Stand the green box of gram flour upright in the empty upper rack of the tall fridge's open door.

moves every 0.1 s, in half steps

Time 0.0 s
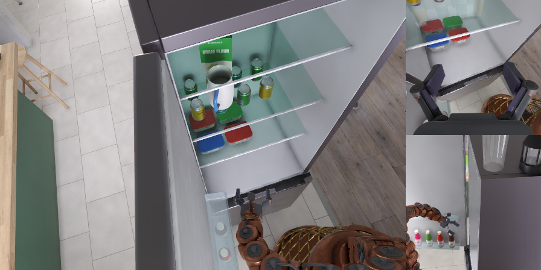C562 R522761324514550586599488491096e558700245

hold
R500494500
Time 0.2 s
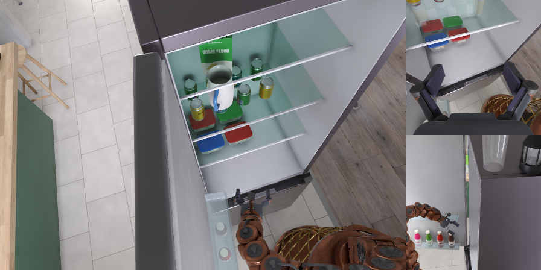C562 R522761324514550586599488491096e558700245

R500480500e500480500
R500464500e500464500
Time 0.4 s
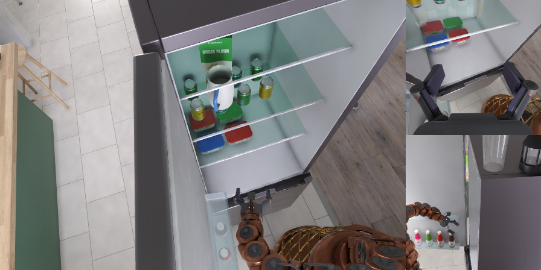C562 R522758324514550586599488491096e558698245

R500454500e500454500
R500452500e501454502
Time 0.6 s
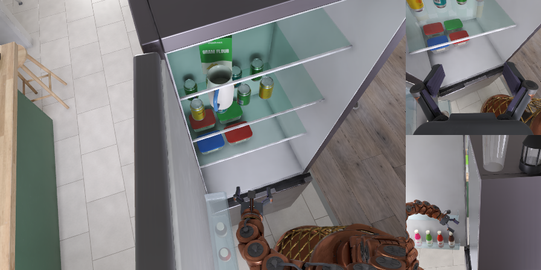C562 R521753324514550586599488491096e558693245

R501456502e500458500
R501472502e497468499
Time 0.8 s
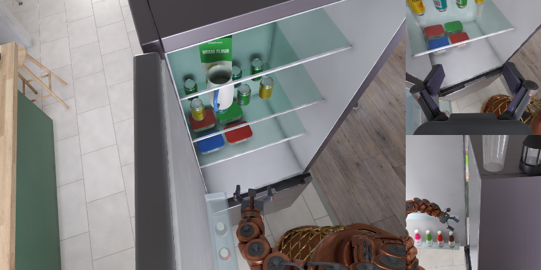C562 R522749324514550586599488491096e558689245

hold
hold
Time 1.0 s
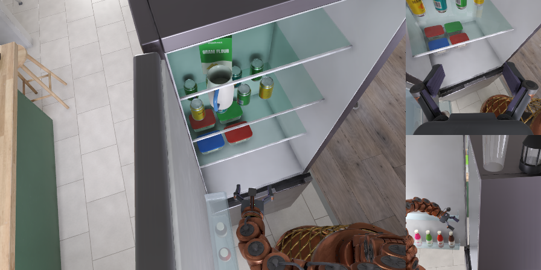C562 R522749324514550586599488491096e558687245

hold
hold
hold
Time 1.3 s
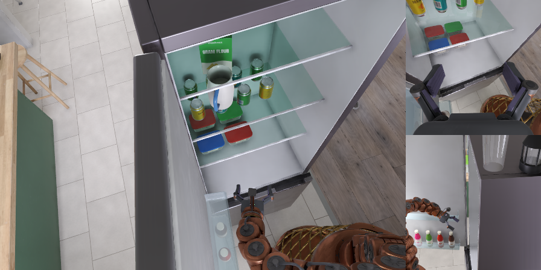C562 R522748324514550586599488491096e558687245

R504490518502494499500
R510480539502488499500
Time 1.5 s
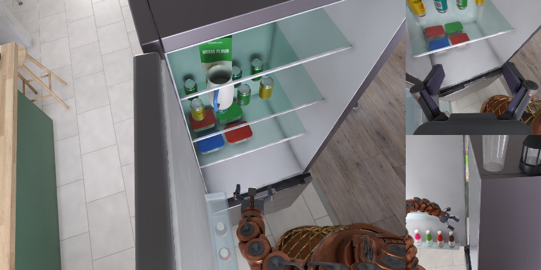C562 R522748325513549586599488492096e558687246

R519466566504480500500
R523456584506476499500
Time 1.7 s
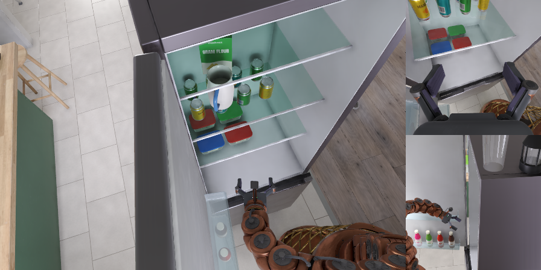C562 R523745331507548587599487499096e562685248

R526450594507472501500
R523448598505472502500
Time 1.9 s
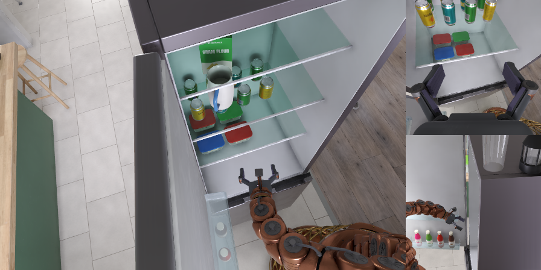C562 R526740341499546589599487507096e567682253

R523444598506474504500
R523444598507476505500
